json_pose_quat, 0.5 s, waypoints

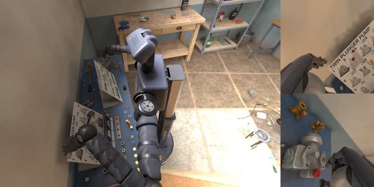R 496 -728 927, -12 -37 -92, 95 -30 -1, 18, tips 15 24 124, 15 70 125, 6 43 74, -10 41 66, -21 39 59. L 400 360 1176, 0 0 -100, -100 0 0, 96, tips 15 12 123, 21 -106 124, 4 -106 125, -13 -107 122, -28 -104 102. Base. Camera 75 584 1860, 3 -63 -77, -100 0 -4
{"right": {"position": [0.496, -0.728, 0.927], "rotation": [0.115, 0.791, 0.579, -0.162], "gripper": 0.018, "thumb": [0.015, 0.024, 0.124], "index": [0.015, 0.070, 0.125], "middle": [0.006, 0.043, 0.074], "ring": [-0.010, 0.041, 0.066], "little": [-0.021, 0.039, 0.059]}, "left": {"position": [0.400, 0.360, 1.176], "rotation": [0.000, 0.707, -0.707, 0.000], "gripper": 0.096, "thumb": [0.015, 0.012, 0.123], "index": [0.021, -0.106, 0.124], "middle": [0.004, -0.106, 0.125], "ring": [-0.013, -0.107, 0.122], "little": [-0.028, -0.104, 0.102]}, "base": [0.000, 0.000, 0.000]}

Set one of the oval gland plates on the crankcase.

{"right": {"position": [0.447, -0.568, 1.008], "rotation": [0.056, 0.627, 0.775, -0.048], "index": [0.015, 0.069, 0.125]}}
